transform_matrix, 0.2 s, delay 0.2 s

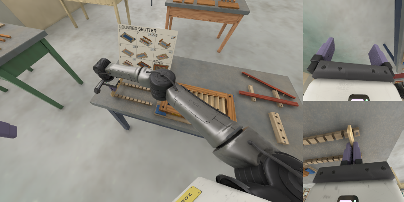R 694 -51 55, 1 0 -100, 76 65 1, 5. L 501 324 290, 0 0 -100, 0 -100 0, 94. Base. Head -33 60. Camera 216 -36 591, 42 -27 -87, -55 -84 0
right matrix: -0.649 0.761 0.009 0.694 0.761 0.649 0.002 -0.051 -0.005 0.008 -1.000 0.055; gripper: 0.005
left matrix: 1.000 0.002 -0.002 0.501 0.002 -1.000 0.000 0.324 -0.002 0.000 -1.000 0.290; gripper: 0.094
base: 0.000 0.000 0.000
head: -0.577 1.046

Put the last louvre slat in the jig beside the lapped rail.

right matrix: -0.649 0.758 0.058 0.652 0.761 0.647 0.051 -0.093 0.001 0.077 -0.997 0.091; gripper: 0.000
left matrix: 1.000 0.002 -0.002 0.501 0.002 -1.000 0.000 0.323 -0.002 0.000 -1.000 0.290
